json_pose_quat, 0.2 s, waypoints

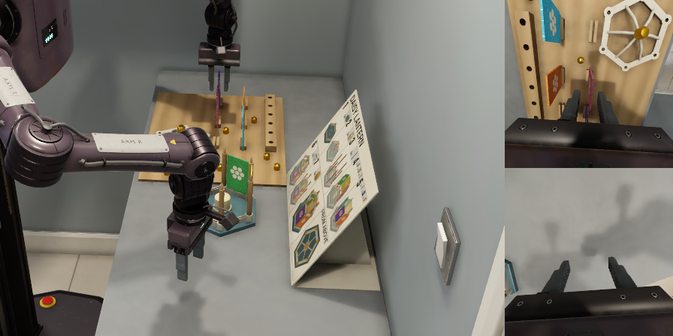R 481 -230 96, -1 0 -100, -19 -98 0, 64. L 386 458 133, 0 0 -100, -99 -17 0, 28. Base. Camera 768 -1345 1123, -12 82 -57, 98 18 4
{"right": {"position": [0.481, -0.230, 0.096], "rotation": [0.000, -0.995, 0.098, 0.003], "gripper": 0.064}, "left": {"position": [0.386, 0.458, 0.133], "rotation": [0.002, 0.763, -0.646, 0.001], "gripper": 0.028}, "base": [0.000, 0.000, 0.000]}

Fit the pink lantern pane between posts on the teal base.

{"right": {"position": [0.481, -0.230, 0.095]}, "left": {"position": [0.387, 0.460, 0.099], "rotation": [-0.001, 0.763, -0.647, 0.000]}}
